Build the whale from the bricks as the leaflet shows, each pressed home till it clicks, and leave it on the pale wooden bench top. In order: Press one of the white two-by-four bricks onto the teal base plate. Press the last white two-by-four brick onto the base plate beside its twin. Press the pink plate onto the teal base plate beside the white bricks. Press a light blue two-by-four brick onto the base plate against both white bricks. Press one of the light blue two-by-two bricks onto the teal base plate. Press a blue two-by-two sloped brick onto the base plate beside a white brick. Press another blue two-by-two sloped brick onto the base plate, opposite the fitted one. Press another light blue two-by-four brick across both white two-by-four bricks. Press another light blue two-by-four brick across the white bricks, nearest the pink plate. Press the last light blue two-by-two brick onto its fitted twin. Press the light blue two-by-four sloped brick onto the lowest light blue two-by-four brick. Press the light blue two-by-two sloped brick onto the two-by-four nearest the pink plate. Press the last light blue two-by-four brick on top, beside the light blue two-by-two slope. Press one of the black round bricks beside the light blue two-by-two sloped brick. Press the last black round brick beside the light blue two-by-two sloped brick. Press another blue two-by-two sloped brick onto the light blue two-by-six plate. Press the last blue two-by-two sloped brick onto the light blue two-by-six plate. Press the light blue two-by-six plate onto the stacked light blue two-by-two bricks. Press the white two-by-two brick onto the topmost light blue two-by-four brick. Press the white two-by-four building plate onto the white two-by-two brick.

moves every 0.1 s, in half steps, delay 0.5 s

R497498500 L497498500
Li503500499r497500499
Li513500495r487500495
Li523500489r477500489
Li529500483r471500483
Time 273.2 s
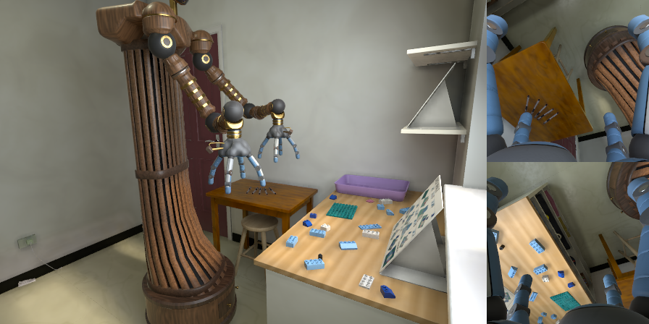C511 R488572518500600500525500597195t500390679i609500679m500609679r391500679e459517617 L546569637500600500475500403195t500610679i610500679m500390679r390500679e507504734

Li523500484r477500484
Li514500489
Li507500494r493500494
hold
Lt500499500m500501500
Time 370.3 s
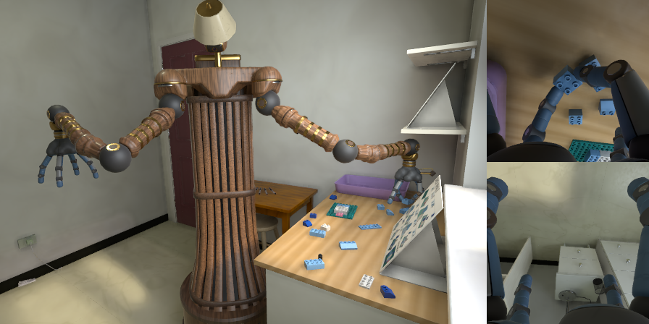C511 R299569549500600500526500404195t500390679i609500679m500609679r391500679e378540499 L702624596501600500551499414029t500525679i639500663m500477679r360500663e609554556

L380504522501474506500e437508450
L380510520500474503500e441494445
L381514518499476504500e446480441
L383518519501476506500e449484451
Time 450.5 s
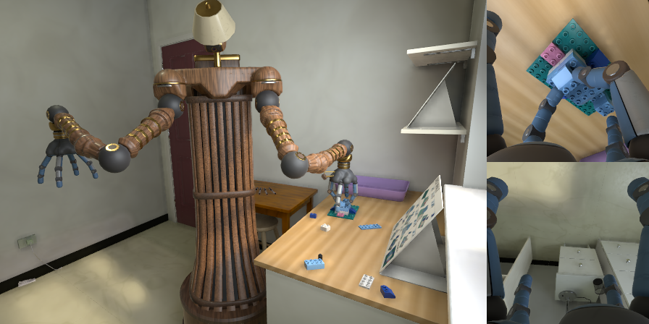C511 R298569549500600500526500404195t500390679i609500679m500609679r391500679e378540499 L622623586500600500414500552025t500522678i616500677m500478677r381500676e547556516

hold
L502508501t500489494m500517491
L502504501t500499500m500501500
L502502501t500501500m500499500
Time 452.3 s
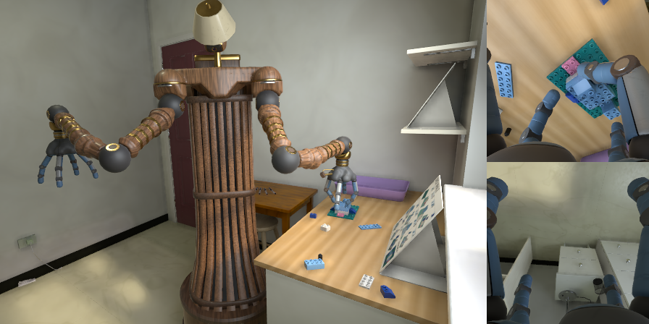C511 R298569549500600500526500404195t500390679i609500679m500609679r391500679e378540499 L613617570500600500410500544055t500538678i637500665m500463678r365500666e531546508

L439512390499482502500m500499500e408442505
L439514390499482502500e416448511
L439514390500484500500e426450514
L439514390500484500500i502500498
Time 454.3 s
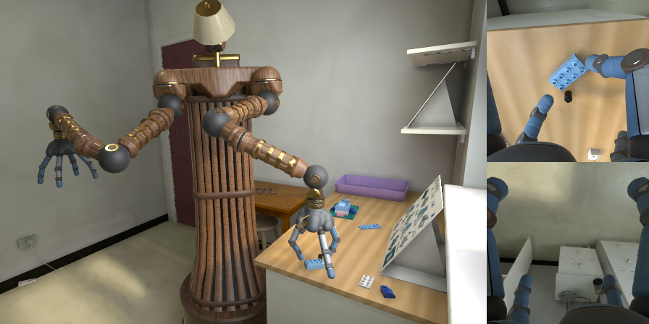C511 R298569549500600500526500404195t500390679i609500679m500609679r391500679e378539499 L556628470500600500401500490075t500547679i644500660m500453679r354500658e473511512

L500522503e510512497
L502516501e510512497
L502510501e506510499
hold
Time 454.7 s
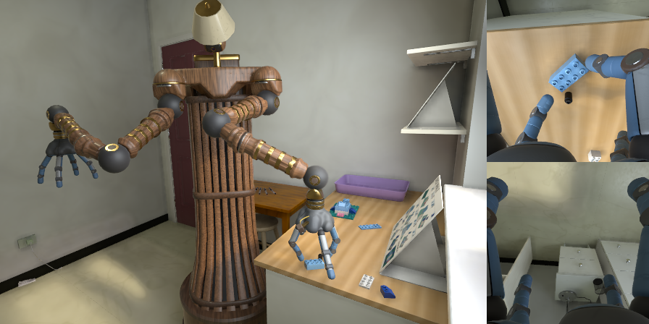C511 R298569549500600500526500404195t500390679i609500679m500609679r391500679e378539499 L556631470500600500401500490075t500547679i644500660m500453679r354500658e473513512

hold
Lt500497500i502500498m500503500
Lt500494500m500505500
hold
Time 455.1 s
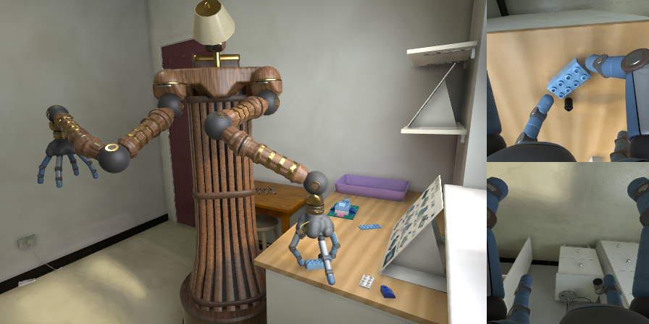C511 R298569548500600500526500404195t500390679i609500679m500609679r391500679e378539499 L556634470500600500401500490075t500547679i644500660m500453679r354500658e475514511

Lt500494500i503500497m500505500
Lt500494500m500505500
Lt500494500m500505500
Lt500496498m500506498r501500501
Lt500487494i500500499m500520492r504500504
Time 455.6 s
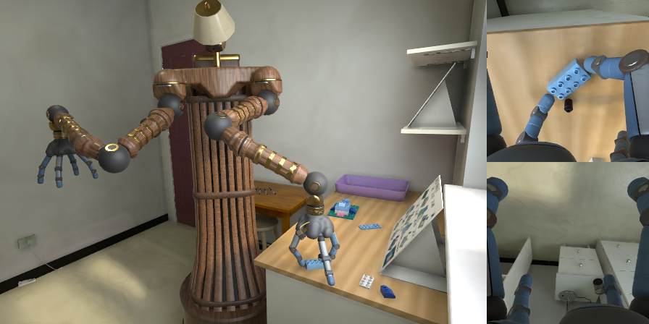C511 R298569549500600500526500404195t500390679i609500679m500609679r391500679e378539499 L556634470500600500401500490065t500541679i643500661m500457679r354500658e474515511

Lt500479489i497500503m500532484r507500506
Lt500476488i494500505m500535482r509500507
Li493500505m500535482r510500508
L500500503i493500505r507500505
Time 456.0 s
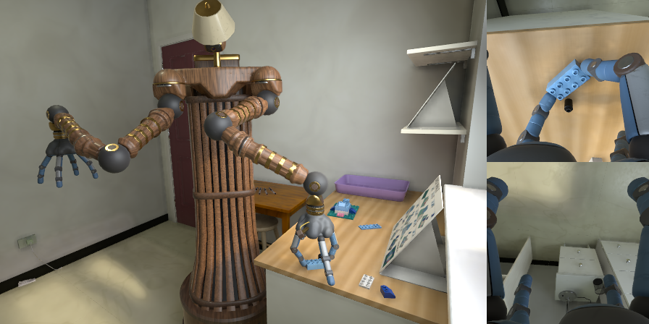C511 R298569549500600500526500404195t500390679i609500679m500609679r391500679e378539499 L556634470500600500401500490060t500538680i642500661m500459680r354500658e474514511

Li494500504r503500502
Li494500504r502500501
Li494500504r503500502
L503498502i494500503r504500503
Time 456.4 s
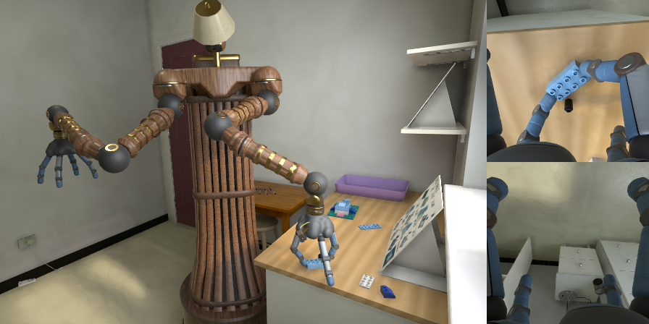C511 R298569549500600500526500404195t500390679i609500679m500609679r391500679e378539499 L556634470500600500401500490057t500537678i636500666m500460678r366500668e474515511

L503488502
L502476504i497500501r502500501
L505466511500502500500i495500502r498500499
L512464521500504500500i494500503
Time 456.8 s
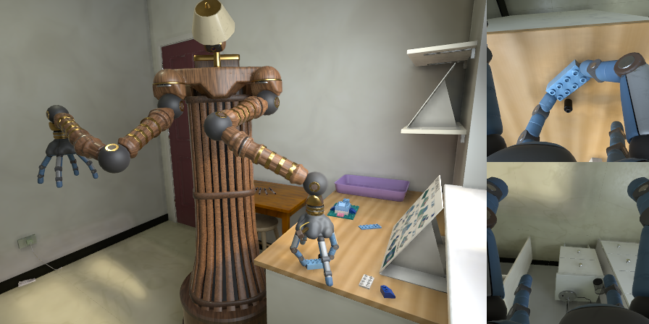C511 R298569549500600500526500404195t500390679i609500679m500609679r391500679e378539499 L556634470500600500401500490057t500537678i628500671m500460678r370500670e474515512

L522466541500506500500i494500503r501500500e500484497
L534470559500508500500i495500502r501500500e504484495
L546472580502512501500e510492493
L556476597502514501500r504500502e516506492
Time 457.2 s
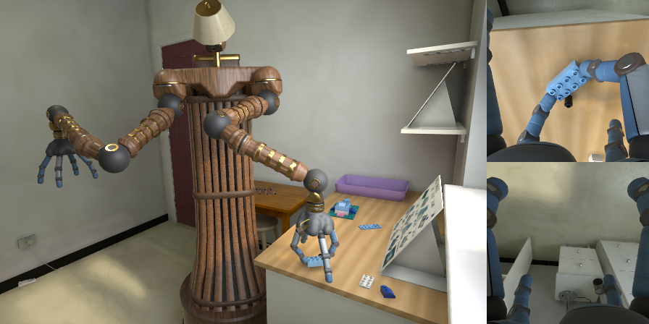C511 R298569548500600500526500404195t500390679i609500679m500609679r391500679e378539499 L557630471500600500400500490057t500537678i623500674m500460678r373500673e473512512

L560482605500514500500r506500503e523512489
L561484608500514500500e529516487
L559486606502516501500r505500502e538524485
L560488605503516500500r504500502e545530485
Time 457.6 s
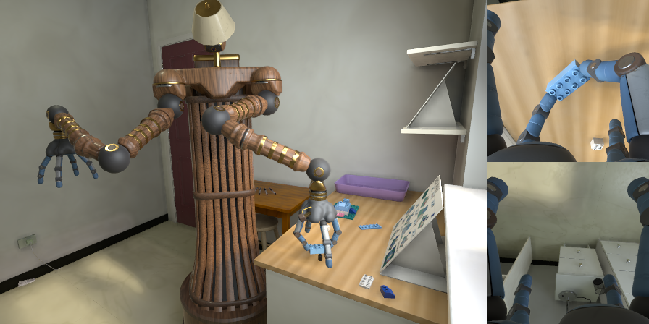C511 R298569549500600500526500404195t500390679i609500679m500609679r391500679e378539499 L564623483500600500400500497057t500537678i616500677m500460678r373500672e474509511

L561490608503514500500t500477489r504500502e550534485
L561490608500514500500e559538483
L559490606500516500500e567544486
L559492606502516501500e571546487
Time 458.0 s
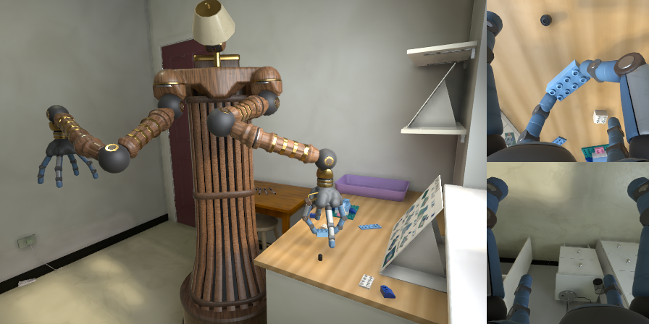C511 R298569549500600500526500404195t500390679i609500679m500609679r391500679e378539499 L577619506500600499400500509057t500537678i615500677m500460678r379500675e480512508

L559494606502514501500e583550491
L562494606500514500500e590554495
L562494606500516500500e596554500
L559496606500516500500e599556507
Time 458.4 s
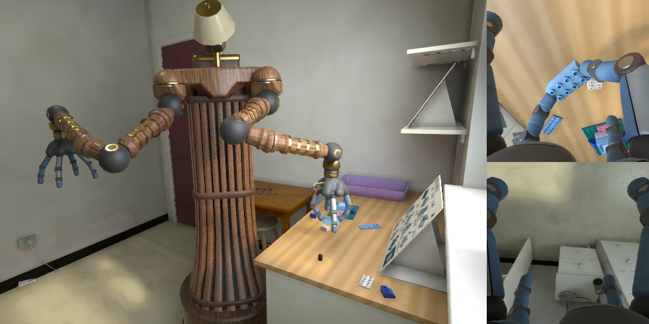C511 R298569549500600500526500404195t500390679i609500679m500609679r391500679e378540499 L590617529500600499402500521057t500537678i615500677m500460678r383500677e493521504

L559498606501514498500e604554516
L561498608501514498500e607554523
L559500606500514500500e608554531
L557502602500514500500e604552537
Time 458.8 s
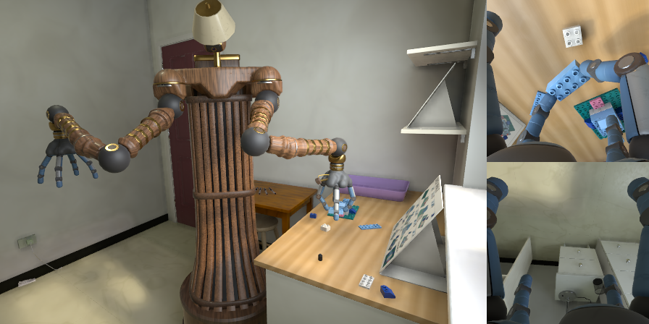C511 R298569549500600500526500404195t500390679i609500679m500609679r391500679e378539499 L605615555500600499406500534057t500537678i615500677m500460678r383500677e514533503

L549504589501512498500e586542537
L540504571501510498500e567532533
L527506549501506498500
L515506530501504498500
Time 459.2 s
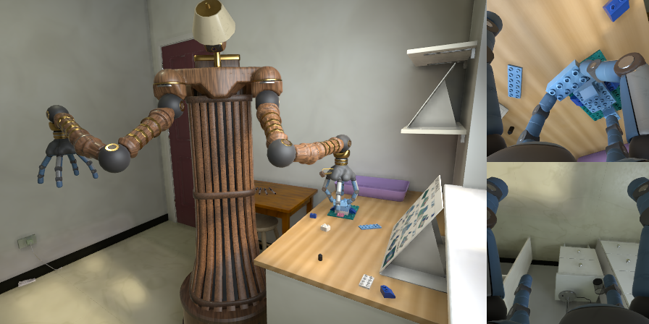C511 R298569549500600500526500404195t500390679i609500679m500609679r391500679e378539499 L616615575500600499410500543057t500537678i615500677m500460678r383500677e539545508

L507502515
L502500504
hold
hold
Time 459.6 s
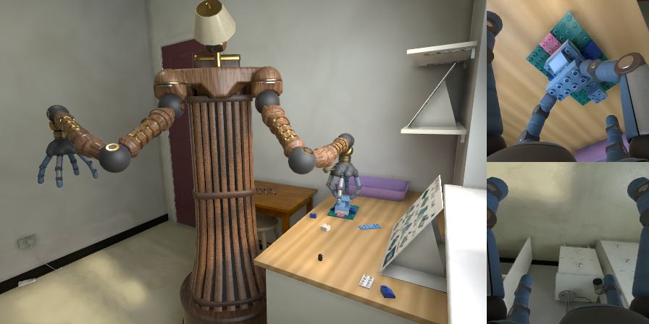C511 R298569549500600500526500404195t500390679i609500679m500609679r391500679e378540499 L626616592500600500414500551057t500537678i615500677m500460678r383500677e556553515

L500504500
L498510499
L498518499
L498524499
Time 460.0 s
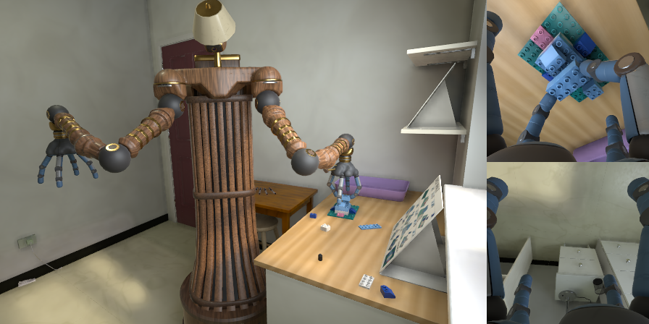C511 R298569549500600500526500404195t500390679i609500679m500609679r391500679e378540499 L626616593500600500414500551057t500537678i615500677m500460678r383500677e557554517

L498520499
L499514502
L500508503
L500506503
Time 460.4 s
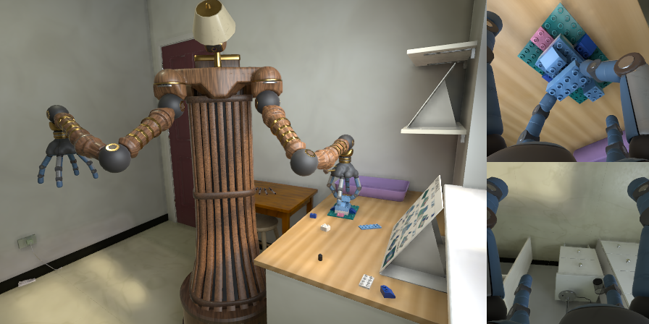C511 R298569549500600500526500404195t500390679i609500679m500609679r391500679e378540499 L626618592500600500414500551057t500537678i615500677m500460678r383500677e556554517

L500508503
L502512501
L502514501
L502518501
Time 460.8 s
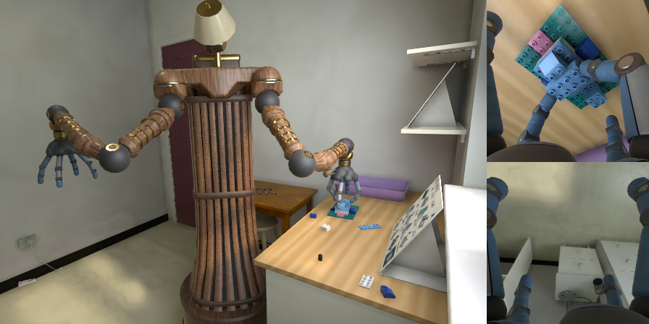C511 R298569549500600500526500404195t500390679i609500679m500609679r391500679e378540499 L626622592500600500414500551057t500537678i615500677m500460678r383500677e555556517

L502522501
L502522501e497500500
L502522501
hold
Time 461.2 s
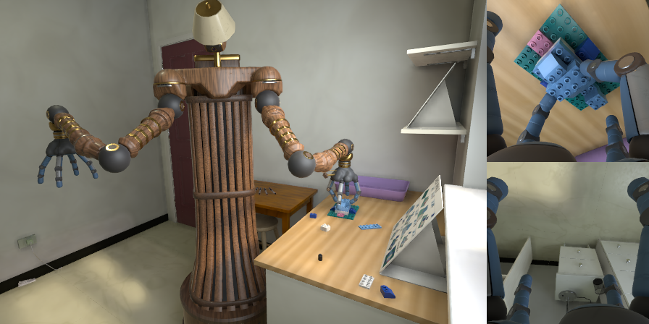C511 R298569549500600500526500404195t500390679i609500679m500609679r391500679e378540499 L626623592501600500414500551057t500537678i615500677m500461678r383500677e555556517

hold
L502512501t500482492m500526489r501500500
L502506501t500494498m500509497
L502504501t500501500m500500501r499500500
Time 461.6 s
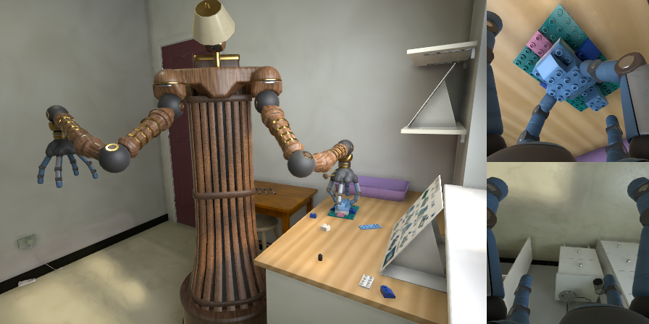C511 R298569549500600500526500404195t500390679i609500679m500609679r391500679e379539499 L626624592501600500414500551056t500536678i615500677m500460677r383500677e555556517

L499502502t500501500m500499500r499500500
L499500502t500501500m500499500
L500498503t500502500m500498500
L502490501t500503500m500497500
L502482501
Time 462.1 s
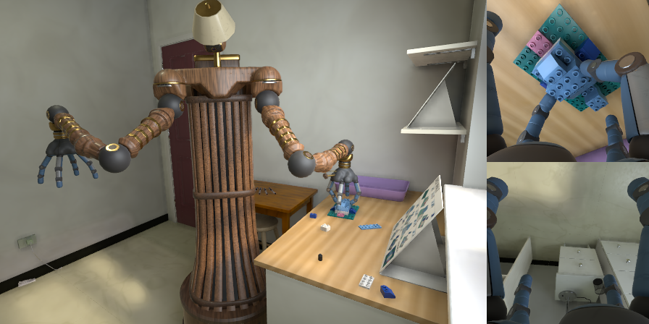C511 R298569548500600500526500404195t500390679i609500679m500609679r391500679e378540499 L626623592500600500414500551059t500538678i615500677m500460678r384500677e555556517

L502476501t500503500i507500497r493500497
L506476499500502500500t500503500i516500491r484500491
L517480490499506502500t500503501i517500491m500499501r483500490
L534486480499512502500t500499501i524500483m500501501r478500484e512490497
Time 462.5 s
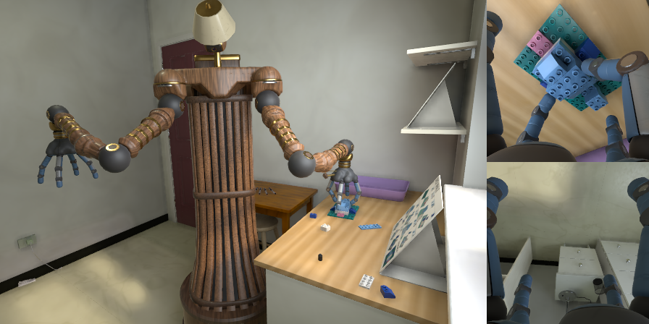C511 R298569549500600500526500404195t500390679i609500679m500609679r391500679e378539499 L626622592500600500414500551064t500541678i615500677m500457678r383500677e555556517

L553492467500518500500t500492501m500507501e514490498
L571496453500524500500t500488500m500512500e517494500
L585500443500530500500t500487500m500513500e524496505
L593504439498532499500t500487500i502500499m500513500e529496508
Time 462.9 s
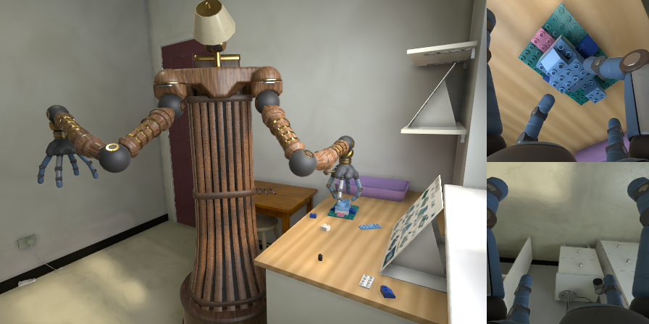C511 R298569549500600500526500404195t500390679i609500679m500609679r391500679e378539499 L628617590500600500416500554070t500545679i631500669m500455679r367500668e556554517

L595508436498532499500t500495500m500509500e535494510
L597512434500534497500t500493497i498500502m500510496r501500500e538494512
L597514434500534497500t500497499i499500501m500503499r499500499e541492515
L597516434498532496500t500497499m500505498r499500499e547490517
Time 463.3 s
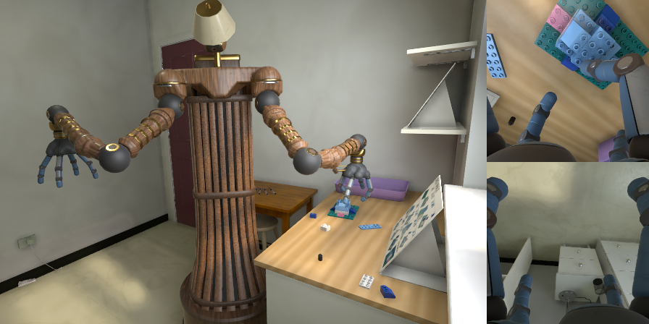C511 R298569548500600500526500404195t500390679i609500679m500609679r391500679e378540499 L645616579499600500428499570046t500531679i645500657m500466679r355500658e561553517

L595520436498532496500t500491496i496500503m500514494r504500503e552490520
L590524439497532498500t500483491i493500506m500525486r507500506e554492524
L579526448497528498500t500503501i501500499m500496502r499500499e549492525
L562526458498522496500t500501501i501500500m500499501r499500500e540496524
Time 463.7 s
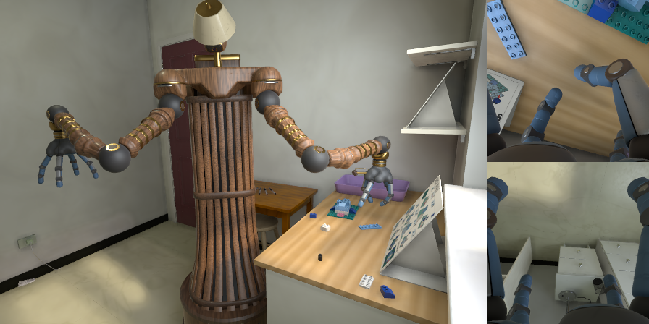C511 R298569549500600500526500404195t500390679i609500679m500609679r391500679e378539499 L663619566499600501445498584029t500524678i645500658m500475677r355500659e571551520

L544524470498514496500t500511506i504500496m500485509r496500496e524498518
L524520483498508496500t500500501i499500500m500500501r501500501
L512510494t500495497i496500503m500508496r507500505
Lt500502501i503500497m500496502r498500498
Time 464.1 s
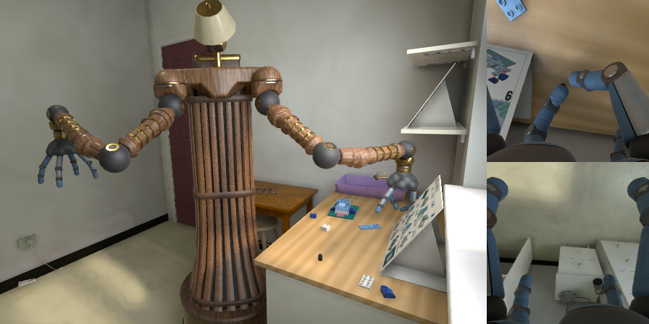C511 R299569549500600500526500404195t500390679i609500679m500609679r391500679e378540499 L684625551498600501469499595010t500517674i643500660m500487673r357500660e584549526

Li507500494
Lt500506504i511500491
L499498502500500500500
Li504500496
